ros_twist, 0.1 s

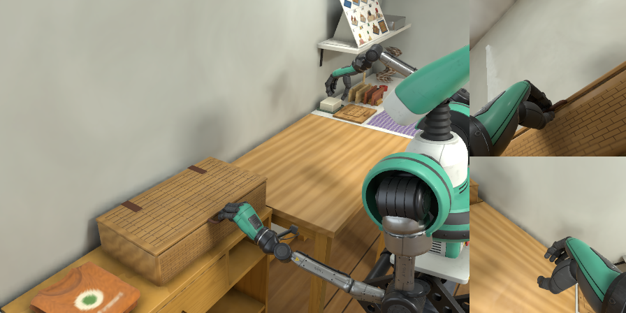R 530 -466 1099, 9 1 -100, 100 2 9, 41, tips 15 19 124, 21 75 125, 4 75 125, -12 75 122, -28 77 109. L 542 237 921, 94 -4 -33, -33 1 -94, 0, tips 15 -38 124, 21 -48 124, 4 -46 124, -12 -50 121, -27 -52 109. Base. Camera -155 1133 1712, 53 -71 -46, -80 -60 0

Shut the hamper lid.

right_twist: {linear: {x: 0.000, y: 0.000, z: 0.000}, angular: {x: 0.00, y: 0.00, z: 0.00}}
right_gripper: {position: 0.041}
right_thumb: {thumb_x: 0.000, thumb_y: 0.000, thumb_z: 0.000}
right_index: {index_x: 0.000, index_y: 0.000, index_z: 0.000}
right_middle: {middle_x: 0.000, middle_y: 0.000, middle_z: 0.000}
right_ring: {ring_x: 0.000, ring_y: 0.000, ring_z: 0.000}
right_little: {little_x: 0.000, little_y: 0.000, little_z: 0.000}
left_twist: {linear: {x: 0.000, y: 0.000, z: -0.010}, angular: {x: 0.00, y: 0.00, z: 0.00}}
left_gripper: {position: 0.000}
left_thumb: {thumb_x: 0.000, thumb_y: 0.000, thumb_z: 0.000}
left_index: {index_x: 0.000, index_y: 0.000, index_z: 0.000}
left_middle: {middle_x: 0.000, middle_y: 0.000, middle_z: 0.000}
left_ring: {ring_x: 0.000, ring_y: 0.000, ring_z: 0.000}
left_little: {little_x: 0.000, little_y: 0.000, little_z: 0.000}
cmd_vel: {linear: {x: 0.000, y: 0.000}, angular: {z: 0.00}}
